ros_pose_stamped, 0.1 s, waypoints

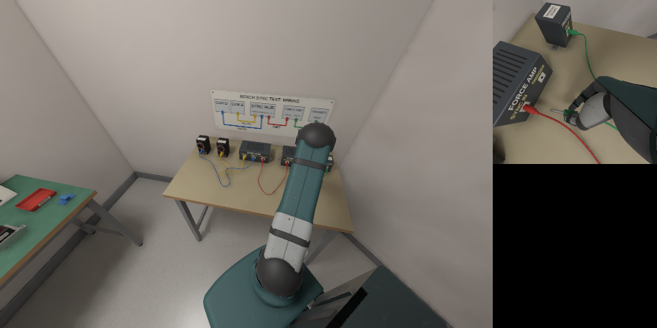R 437 -480 58, 72 1 -69, -55 -60 -58, 1, tips 16 35 124, 17 58 125, 7 45 63. Base. Head -32 44. Camera 9 129 810, 60 -38 -70, -53 -84 0
pose: {position: {x: 0.4373, y: -0.4803, z: 0.0581}, orientation: {x: -0.824, y: 0.408, z: -0.349, w: 0.180}}
gripper: {position: 0.0009}
thumb: {thumb_x: 0.0160, thumb_y: 0.0354, thumb_z: 0.1240}
index: {index_x: 0.0168, index_y: 0.0578, index_z: 0.1253}
middle: {middle_x: 0.0066, middle_y: 0.0447, middle_z: 0.0631}
base: {forward: 0.0000, left: 0.0000, turn_left: 0.000}
head: {pan: -0.565, tilt: 0.776}

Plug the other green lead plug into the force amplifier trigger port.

pose: {position: {x: 0.4243, y: -0.5364, z: 0.0448}, orientation: {x: -0.771, y: 0.499, z: -0.348, w: 0.188}}
gripper: {position: 0.0000}
thumb: {thumb_x: 0.0176, thumb_y: 0.0514, thumb_z: 0.1183}
index: {index_x: 0.0188, index_y: 0.0423, index_z: 0.1194}
middle: {middle_x: 0.0065, middle_y: 0.0445, middle_z: 0.0633}
base: {forward: -0.0010, left: 0.0000, turn_left: 0.000}
head: {pan: -0.571, tilt: 0.772}
